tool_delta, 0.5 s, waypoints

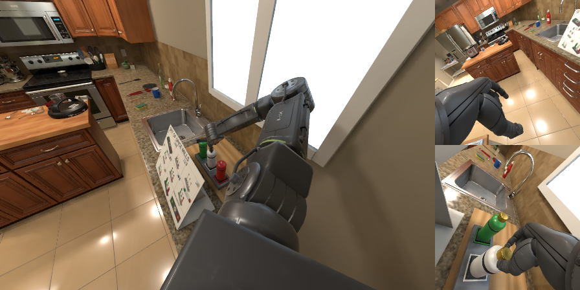R -34 525 562, 0 100 0, -8 0 100, 14, tips 12 21 105, 12 58 105, 6 37 53, -9 34 48, -19 34 43. L -485 368 -240, 18 97 18, 71 0 -71, 37, tips 12 -5 104, 13 -73 106, 5 -37 62, -9 -34 55, -18 -33 50. Base. Head -65 42. Camera 1621, 0 67 75, 100 0 0

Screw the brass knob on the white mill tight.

R500500499499500382502t500499500i500502500m500499504r500500502l501500501 L500500500500500500501t500501500i500499500m499501500r500500500l500500500 B500500500 E502500
